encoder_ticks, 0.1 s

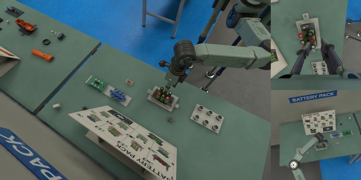R joints -26 105 83 82 77 98 42, 774 -158 114, 1 -1 -100, -99 16 -1, 33. Torso joints 580. Base. Camera 1145 -117 757, -37 -25 -90, -52 85 -3
1747,3240,2989,2979,2919,3167,2527,33,580,0,0,2048

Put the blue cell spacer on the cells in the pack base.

1780,3252,2986,3024,2901,3161,2416,69,580,0,0,2048
